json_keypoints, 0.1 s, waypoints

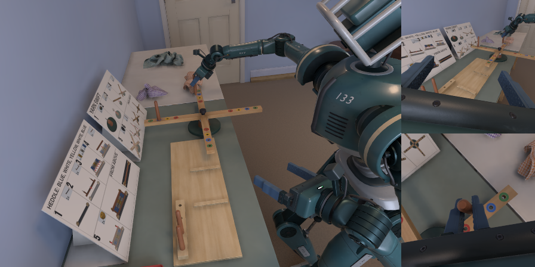R 486 -662 162, 56 -30 -77, -47 -88 0, 14. L 337 207 309, 54 -84 -7, -82 -51 -25, 110. Base. Camera 519 696 786, -3 -82 -57, -99 9 -8
{"right": {"points": [418.6, -626.3, 254.5, 493.7, -647.1, 161.7, 477.6, -677.3, 161.7]}, "left": {"points": [272.6, 308.1, 317.0, 283.9, 174.3, 292.5, 391.0, 240.7, 324.6]}, "base": [0.0, 0.0, 0.000]}

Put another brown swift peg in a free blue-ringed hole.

{"right": {"points": [418.5, -627.4, 252.3, 490.4, -654.6, 159.6, 480.8, -672.5, 159.6]}, "left": {"points": [272.6, 308.2, 316.9, 283.9, 174.4, 292.5, 391.0, 240.8, 324.6]}, "base": [0.2, 0.3, 0.000]}
